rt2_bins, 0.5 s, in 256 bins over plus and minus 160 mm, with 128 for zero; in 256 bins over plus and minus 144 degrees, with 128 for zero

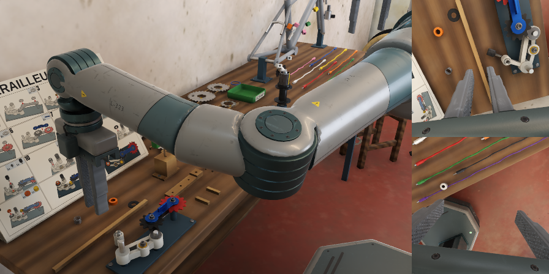R 326 -500 1009, 0 0 -100, -56 -83 0, 128. L 512 691 866, 0 0 -100, -99 17 0, 24. Base. Camera 3 1075 1323, 49 -74 -46, -83 -56 0

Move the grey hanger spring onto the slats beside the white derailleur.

0 128 128 128 128 128 128 0 163 126 117 128 128 174 207 128 128 128
